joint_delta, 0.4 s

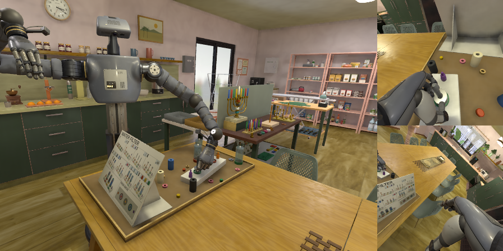R joints 103 76 -68 117 100 -83 14, 446 -296 1325, 0 -1 -100, 87 50 0, 96, tips 15 -12 123, 21 106 124, 4 106 125, -13 107 122, -28 104 102. L joints 18 57 -40 68 106 -53 -43, 442 387 830, -31 -28 -91, -85 51 13, 18, tips 16 -23 107, 17 -69 108, 6 -44 67, -10 -42 60, -21 -40 54. Torso joints 838. Base. Camera 1365 -48 1361, -89 36 -27, 37 93 3

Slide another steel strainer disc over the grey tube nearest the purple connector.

R499501500501500501500500 L509487481472511510477499m500500501r500500501l500500500 B500500500
